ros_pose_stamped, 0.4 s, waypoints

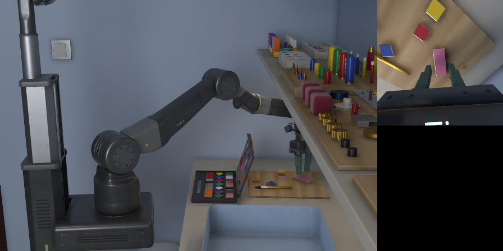R 740 296 55, 0 0 -100, 84 54 0, 37. Base. Camera 182 -1568 731, 7 97 -25, 100 -7 -2
pose: {position: {x: 0.7397, y: 0.2957, z: 0.0551}, orientation: {x: -0.478, y: -0.878, z: 0.002, w: 0.000}}
gripper: {position: 0.0372}
base: {forward: 0.0000, left: 0.0000, turn_left: 0.000}

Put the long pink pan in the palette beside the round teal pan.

pose: {position: {x: 0.7396, y: 0.2956, z: 0.0281}, orientation: {x: -0.479, y: -0.878, z: 0.000, w: -0.001}}
base: {forward: -0.0002, left: 0.0001, turn_left: 0.000}
